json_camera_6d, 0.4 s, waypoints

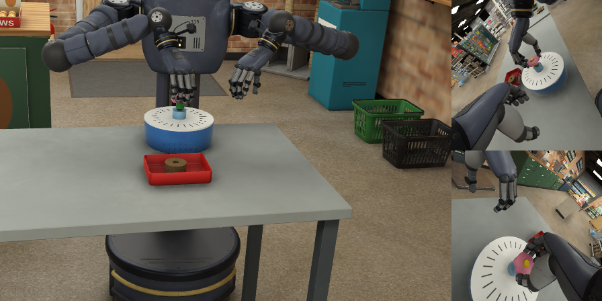R -125 -155 1805, -7 92 39, 62 34 -71, 42, tips 15 17 124, 21 74 126, 4 74 126, -12 66 121, -28 68 109. L 56 -171 1845, -7 92 38, 78 -19 60, 60, tips 15 -9 125, 21 -83 125, 4 -84 126, -12 -85 122, -28 -87 109. Base. Camera 692, 7 -92 -38
{"right": {"position": [-0.125, -0.155, 1.805], "rotation": [0.782, -0.189, 0.594, 0.619, 0.344, -0.706], "gripper": 0.042, "thumb": [0.015, 0.017, 0.124], "index": [0.021, 0.074, 0.126], "middle": [0.004, 0.074, 0.126], "ring": [-0.012, 0.066, 0.121], "little": [-0.028, 0.068, 0.109]}, "left": {"position": [0.056, -0.171, 1.845], "rotation": [-0.622, -0.336, 0.707, 0.780, -0.187, 0.597], "gripper": 0.060, "thumb": [0.015, -0.009, 0.125], "index": [0.021, -0.083, 0.125], "middle": [0.004, -0.084, 0.126], "ring": [-0.012, -0.085, 0.122], "little": [-0.028, -0.087, 0.109]}, "base": [0.000, 0.000, 0.000]}

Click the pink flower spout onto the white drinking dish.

{"right": {"position": [-0.126, -0.147, 1.808], "rotation": [0.782, -0.189, 0.594, 0.619, 0.342, -0.707], "gripper": 0.028, "thumb": [0.017, 0.048, 0.116], "index": [0.020, 0.056, 0.122], "middle": [0.004, 0.061, 0.122], "ring": [-0.012, 0.066, 0.121], "little": [-0.028, 0.069, 0.109]}, "left": {"position": [0.056, -0.171, 1.845], "rotation": [-0.622, -0.336, 0.707, 0.780, -0.187, 0.597], "gripper": 0.060, "thumb": [0.015, -0.009, 0.125], "index": [0.020, -0.084, 0.125], "middle": [0.004, -0.084, 0.126], "ring": [-0.012, -0.085, 0.122], "little": [-0.028, -0.087, 0.109]}, "base": [0.000, 0.000, 0.000]}
